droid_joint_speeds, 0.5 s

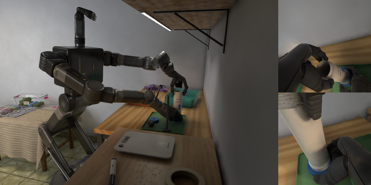R joints 69 -5 -86 55 -158 38 -67, 621 198 20, 15 68 -72, 98 -22 0, 44, tips 16 7 125, 16 87 126, 6 45 63, -10 43 56, -22 42 51. L joints 88 28 -75 79 44 -101 89, 625 207 170, 0 -1 -100, -70 -72 0, 47, tips 15 -15 124, 24 -77 125, 6 -77 125, -9 -40 66, -21 -39 59. Torso joints 249. Base. Camera 1054 -819 437, -55 80 -24, 82 57 1

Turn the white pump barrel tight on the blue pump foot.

[0.00, 0.00, 0.00, 0.00, 0.00, 0.00, 0.00, 0.70, 0.000, 0.000, 0.000, 0.000, 0.000, 0.000, 0.000, 0.000, 0.000, 0.000, 0.000, 0.000, 0.000, 0.000, 0.000, 0.00, -0.03, 0.01, -0.03, -0.02, -0.06, 0.07, 0.73, 0.006, -0.064, -0.018, -0.004, 0.029, -0.006, -0.002, 0.030, -0.010, 0.000, 0.000, -0.006, 0.001, 0.000, -0.005, 0.000, 0.000, 0.000, 0.000]
